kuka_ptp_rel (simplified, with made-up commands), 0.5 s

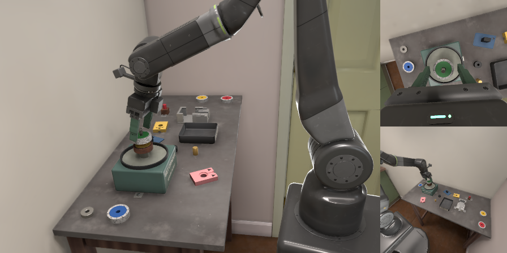R joints -11 23 90 -3 49 10, 565 19 1061, 29 1 -96, 4 -100 0, 69. Torso joints 468. Base. Camera 118 685 1447, 36 -82 -44, -93 -37 -7

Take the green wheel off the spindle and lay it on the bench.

PTP_REL {A1 0.01, A2 0.75, A3 0.92, A4 -0.09, A5 -1.66, A6 0.13}
